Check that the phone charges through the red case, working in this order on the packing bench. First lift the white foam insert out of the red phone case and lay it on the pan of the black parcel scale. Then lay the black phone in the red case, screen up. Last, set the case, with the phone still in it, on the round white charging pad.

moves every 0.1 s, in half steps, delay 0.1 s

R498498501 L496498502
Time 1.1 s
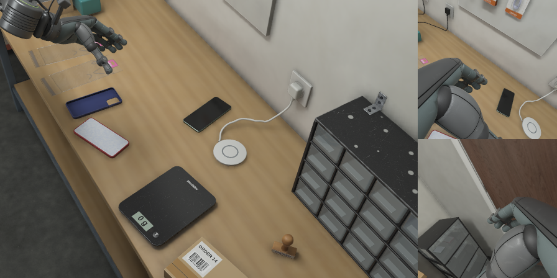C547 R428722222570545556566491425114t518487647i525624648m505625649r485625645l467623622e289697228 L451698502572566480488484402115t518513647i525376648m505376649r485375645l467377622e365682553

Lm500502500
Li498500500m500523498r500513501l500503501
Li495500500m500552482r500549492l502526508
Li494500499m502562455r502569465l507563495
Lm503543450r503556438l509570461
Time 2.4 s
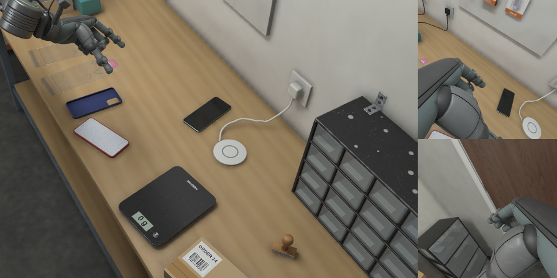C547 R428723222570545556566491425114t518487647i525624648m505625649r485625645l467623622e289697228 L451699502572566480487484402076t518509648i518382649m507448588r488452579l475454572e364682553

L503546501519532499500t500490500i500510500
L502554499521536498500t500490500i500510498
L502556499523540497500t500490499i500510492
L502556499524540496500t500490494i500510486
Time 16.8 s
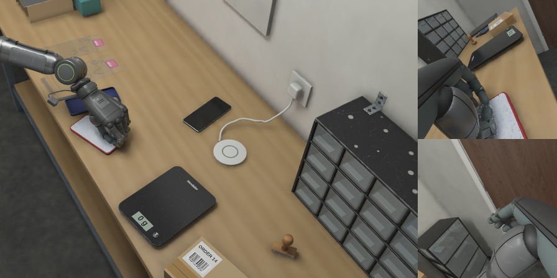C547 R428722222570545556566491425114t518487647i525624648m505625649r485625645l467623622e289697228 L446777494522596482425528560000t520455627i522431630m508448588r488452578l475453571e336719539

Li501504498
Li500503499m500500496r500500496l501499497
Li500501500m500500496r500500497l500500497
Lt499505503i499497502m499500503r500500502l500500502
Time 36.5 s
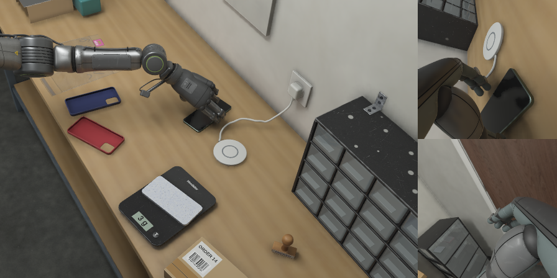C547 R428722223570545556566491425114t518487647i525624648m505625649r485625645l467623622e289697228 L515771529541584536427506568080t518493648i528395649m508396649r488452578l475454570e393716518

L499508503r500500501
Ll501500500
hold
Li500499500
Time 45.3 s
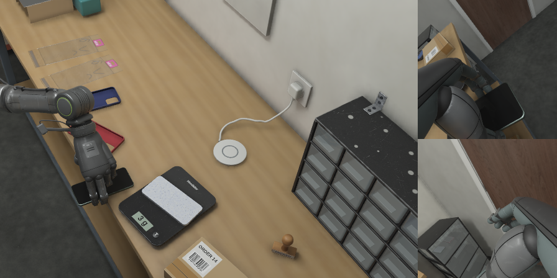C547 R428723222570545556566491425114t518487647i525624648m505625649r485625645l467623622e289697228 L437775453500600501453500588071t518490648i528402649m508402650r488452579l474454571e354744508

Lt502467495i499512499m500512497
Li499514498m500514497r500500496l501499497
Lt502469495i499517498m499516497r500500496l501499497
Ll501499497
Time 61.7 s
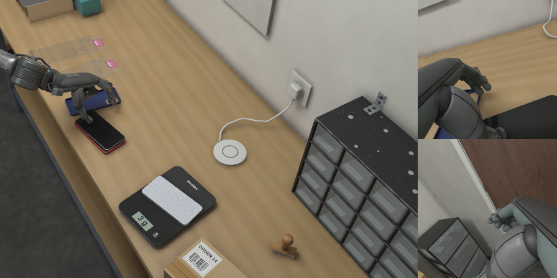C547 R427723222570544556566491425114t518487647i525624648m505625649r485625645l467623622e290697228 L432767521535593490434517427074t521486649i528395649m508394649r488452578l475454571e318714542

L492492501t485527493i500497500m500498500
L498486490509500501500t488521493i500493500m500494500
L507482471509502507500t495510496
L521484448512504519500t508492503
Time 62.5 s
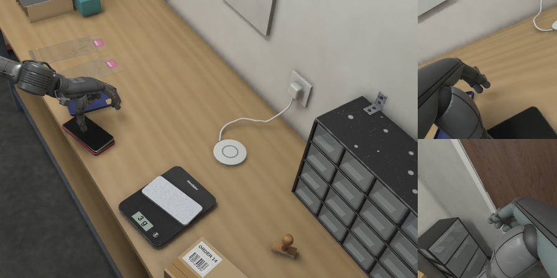C547 R427722222570545556566491425114t518487647i525624648m505625649r485625645l467623622e289697228 L436765511521598498431514429099t516505647i528388649m508388649r488452578l475454571e330727533

L528530438506504526500
L518530460504504516500
L512528477
L506520489t501499500
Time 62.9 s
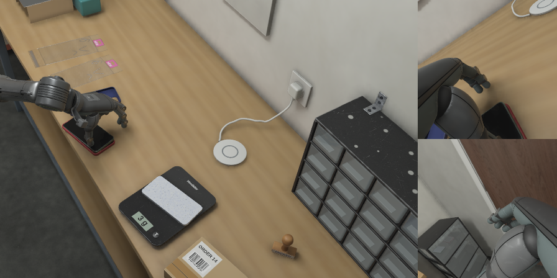C547 R428723222570545556566491425114t518487647i525624648m505625649r485625645l467623622e289697228 L441770499505600503428505431096t517501648i528388649m508388649r488452578l475454571e343741515

Lm499501500
Li500504500m499504500
L500514504501498497500i500507500m500507500
Li500510500m500510500
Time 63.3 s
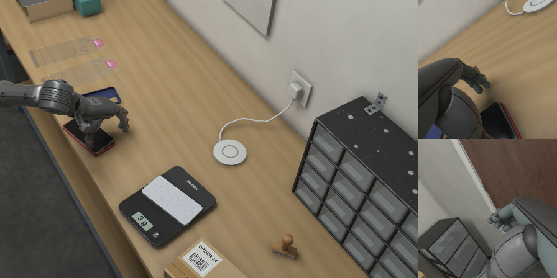C547 R427722222570544556566491425114t518487647i525624648m505625649r485625645l467623622e289697228 L442770497502600502427503432095t513502647i528389649m507390649r488452578l475454571e346743513

Li500510500m500505500
Li500505500m500505500
Lt505496501i500499500m500501500
Lt505491502i499500500m500502500r500500499l500500498
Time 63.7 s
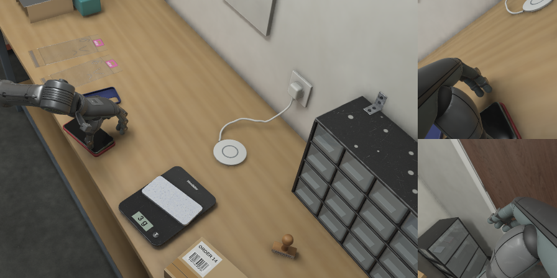C547 R427723222570544556566491425114t518487647i525624648m505625649r485625645l467623622e289697228 L442771497501600502427502432085t513502647i528401649m507399649r488452578l475454571e346742513

Lt505490502i500502500m500502500r500500496l500500497
hold
Li500501500r500500497l501500497
Lt505491501r500500497l501499497
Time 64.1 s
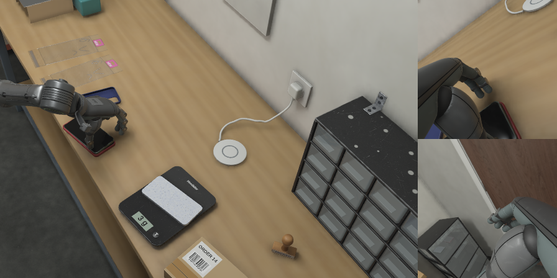C547 R427723222570544556566491425114t518487647i525624648m505625649r485625645l467623622e289697228 L442770497501600502427502432082t513501647i528402649m507401649r489452575l475453568e346742513

Lr500500497l500499497
Lr499499497l500499497
hold
Lr500499498l500499498
Lr500499499
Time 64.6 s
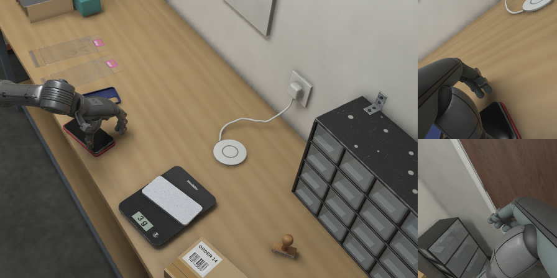C547 R427723222570544556566491425114t518487647i525624648m505625649r485625645l467623622e289697228 L441771497501600502427502432082t513501647i528402649m507401649r488451570l474452563e346742513

Lr500499499
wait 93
Lt505492501i500499500m500499500r500500501l501500501
L499510507t505496501i500493500m500493500r500501504l501501504
L494506507t505499501i500488500m500488500r500501504l500501504
L490502508t505500501i500489500m500489500
L490496507t505499501r500500502l500500502
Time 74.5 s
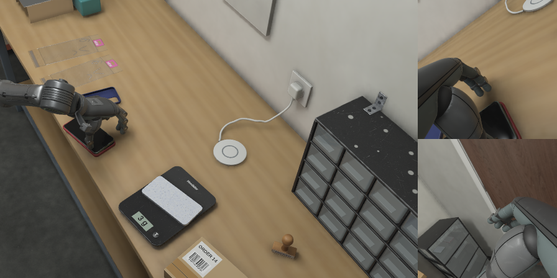C547 R427723222570545556566491425114t518487647i525624648m505625649r485625645l467623622e289697228 L441771497501600502427502432089t513501647i528394649m507394649r488451573l475452566e346742513

L492490506t505499501r500500502l500500502
L493484505t504500501r500500502l500500502
L494480502t503501500r500500502l500500502
L487480495501496497500t501500500r500500502
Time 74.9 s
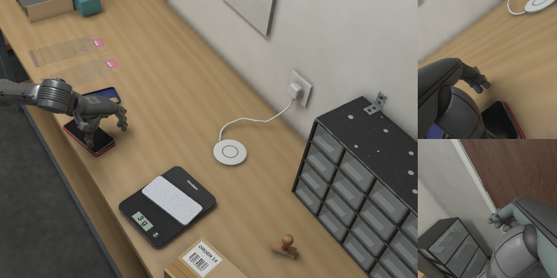C547 R428722222570545556566491425114t518487647i525624648m505625649r485625645l467623622e289697228 L440769498503600503427504432094t519500648i528388649m507388649r488451575l474452569e345742514

L477484486501494497500t499500500r500500502
L470496480502492499500t498500500r500501502l501501501
L473504481500492500500
L482508488
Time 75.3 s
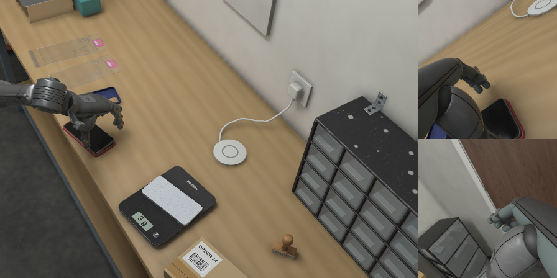C547 R428722222570545556566491425114t518487647i525624648m505625649r485625645l467623622e289697228 L438766496504600504429505430095t519501648i528388649m507388649r488452578l474453570e343744511

hold
hold
hold
hold
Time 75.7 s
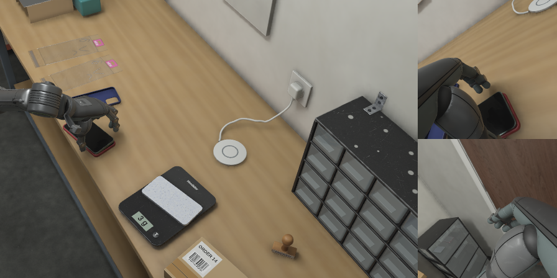C547 R428723222570545556566491425114t518487647i525624648m505625649r485625645l467623622e289697228 L436768494503600503431505428095t518500648i528388649m507388649r488452579l475453571e342746508

hold
L497510503502500499500t500498500i500503500m500503500
L497520503503502497500t500499500i500501500m500501500
L495526504t500495500i500502500m500503500r500500498l500500499
L497524503t500500499m500501500r499500500l500500501
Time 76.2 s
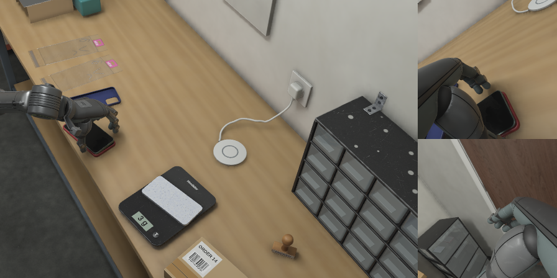C547 R428723222570545556566491425114t518487647i525624648m505625649r485625645l467623622e289697228 L435770494504600504430506428092t518499648i528390649m507390649r488452579l475453571e341746507

L496516502501500497500t500500499m500502500l500500501
Lt500501500m501500500r500500501
Lm500499500
Lt500497500i500501500m500502500
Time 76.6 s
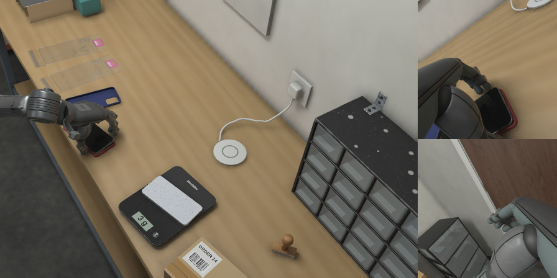C547 R428723222570545556566491425114t518487647i525624648m505625649r485625645l467623622e289697228 L435772494505600505430507429090t518498648i528391649m508391649r488452579l474453571e338748505

Lt500493500i500505500m500506500
Lt500491500i500508500m500509500
Lt500495500i500510500m500505500
Lt500496500i500505500m500505500
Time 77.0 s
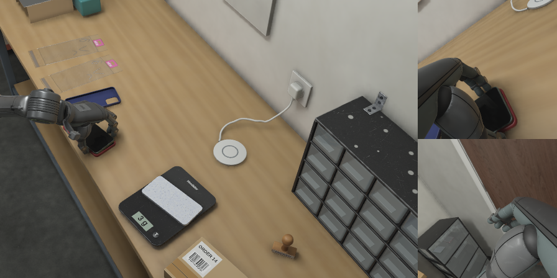C547 R428723222570545556566491425114t518487647i525624648m505625649r485625645l467623622e289697228 L435772494505600505430508429075t518491648i528398649m508398649r488452579l474453571e338748505

Lt500499500i500499500m500501500
Lt500495500i500501500m500502500r500500499l501500498
Lt500491500i500503500m500503500r500500496l501500497
Lt500489500i500505500m500504499
Lt500489500i500506500m500506499r500500496l501500497
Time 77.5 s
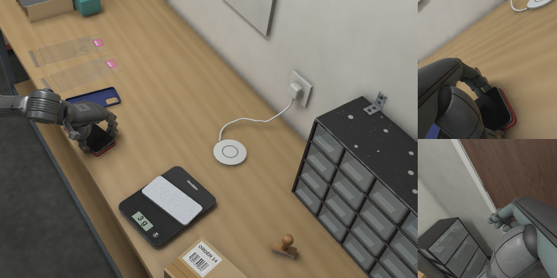C547 R428723222570545556566491425114t518487647i525624648m505625649r485625645l467623622e289697228 L435772494505600505430507429072t518489648i528399649m508400649r488452576l475453569e338748505

Li500507500m500507499r500500497l501499497
Lr500500497l501499497
Lt501489499r500499497l500500497
Li499505499r500499497l500500497
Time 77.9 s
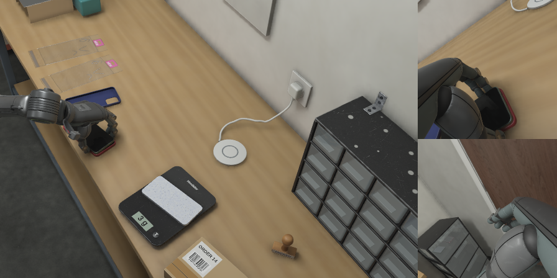C547 R428723222570545556566491425114t518487647i525624648m505625649r485625645l467623622e289697228 L435772494505600505430507429070t518489648i528401649m508401649r489452572l475453565e338748505

Lt501488499r500499497
L499500503r500499497l500499498
Li500505500l500499498
Lr499499498
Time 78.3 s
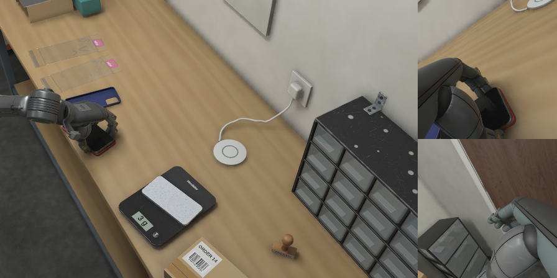C547 R428723222570545556566491425114t518487647i525624648m505625649r485625645l467623622e289697228 L435772494505600505430507429069t518488648i528401649m508401649r489451568l474452562e338748505

hold
L499498503r499498499l500499499
L500496504497498499500
L500494504495496498500
L500492506495494498500
L500494506497492497500
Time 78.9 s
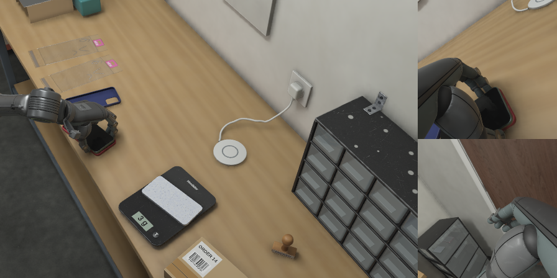C547 R428723222570545556566491425114t518487647i525624648m505625649r485625645l467623622e289697228 L435772494506600504431507428069t518488648i528401649m508401649r488449567l474451560e338747506

L500496506497492499500
Lt502490499
hold
hold
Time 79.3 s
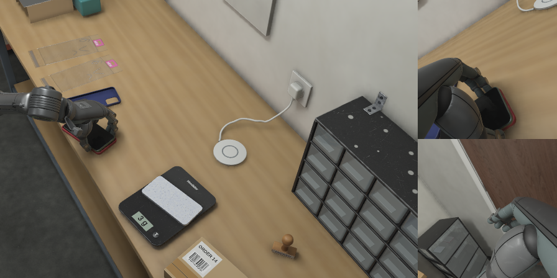C547 R428723222570545556566491425114t518487647i525624648m505625649r485625645l467623622e289697228 L436771495506600503434506425069t518488648i528401649m508401649r488449567l474451560e339747507

L498500501503500501500
L498504501503500503500
L498504501503500503500
L498504501503500501500t500492500i499504500m500504500
